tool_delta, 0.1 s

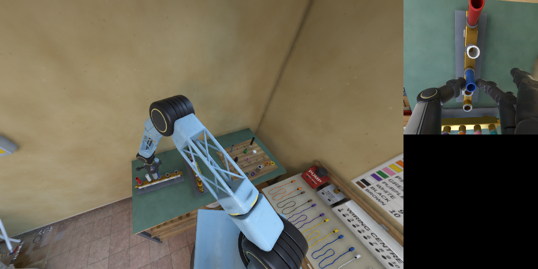R -341 944 479, -2 100 5, -32 -6 94, 19, tips 0 -22 175, 30 95 176, 0 21 178, -30 96 176. Base. Head 3 47. Camera 1103, 0 73 68, 100 0 0

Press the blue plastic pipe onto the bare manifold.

R497502476500500500510t500493500i500508495m500507500r500508496 B500500500
